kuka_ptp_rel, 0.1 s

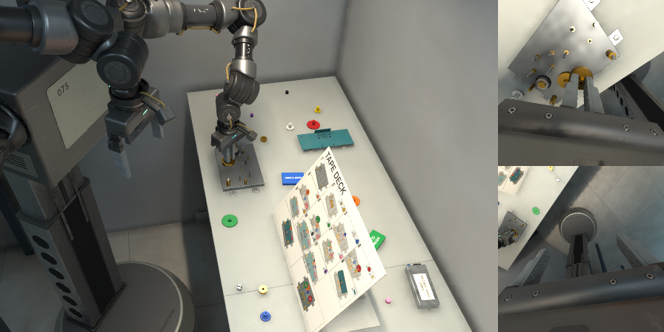R joints 161 16 -126 125 -40 49 -161, 364 -130 554, 0 0 -100, 0 -100 0, 110. L joints 68 57 -111 123 -62 -31 -50, 317 350 82, 0 0 -100, -35 -94 0, 11. Torso joints 930. Base. Camera 825 -687 1231, -27 64 -72, 92 40 1

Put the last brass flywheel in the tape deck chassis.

L: PTP_REL {A1 -0.35, A2 -0.03, A3 -0.02, A4 -0.34, A5 0.39, A6 -0.15, A7 -0.42}
L: GRIP(0.0)
